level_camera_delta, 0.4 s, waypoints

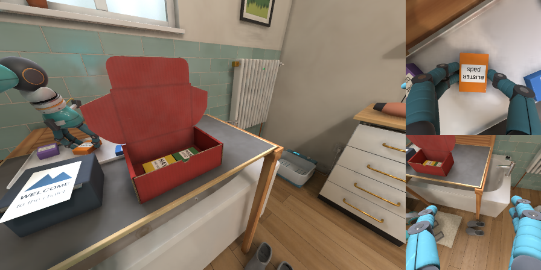R 422 45 255, -60 63 49, 63 0 77, 126, tips 0 -75 146, 12 74 147, -12 74 147. L -403 243 401, 0 96 29, 100 0 2, 47, tips 0 33 146, 12 -32 147, -12 -32 147. Base. Head 4 27. Camera 280, 0 46 89, 100 0 0

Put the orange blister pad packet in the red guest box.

R500500500t500500500i500500500m500500500 L501493499500500500483t500490498i500507499m500507499 B500500500
